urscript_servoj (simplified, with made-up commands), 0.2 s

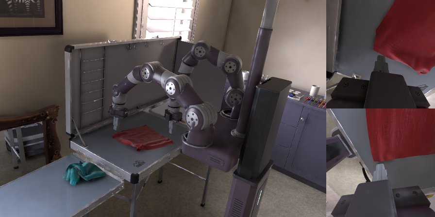R joints -17 20 41 104 0 18 -61, 356 -100 857, -5 -1 -100, 98 -20 -4, 0. L joints -9 58 13 61 0 44 -68, 591 104 861, 6 -1 -100, -97 -23 -6, 0. Torso joints 713. Base. Camera -389 1166 1580, 51 -78 -37, -81 -58 11
right: servoj([-0.2933, 0.3533, 0.7076, 1.8072, -0.0057, 0.3190, -1.0680])
right: rq_move(255)
left: servoj([-0.1584, 1.0110, 0.2201, 1.0704, 0.0029, 0.7715, -1.1879])
left: rq_move(255)
set_torso([0.713])
set_base([0.000, 0.000, 0.0000])

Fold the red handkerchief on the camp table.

right: servoj([-0.2553, 0.3821, 0.6634, 1.7484, -0.0137, 0.3876, -1.1069])
left: servoj([-0.1578, 0.9054, 0.2669, 1.1858, -0.0079, 0.7347, -1.1498])
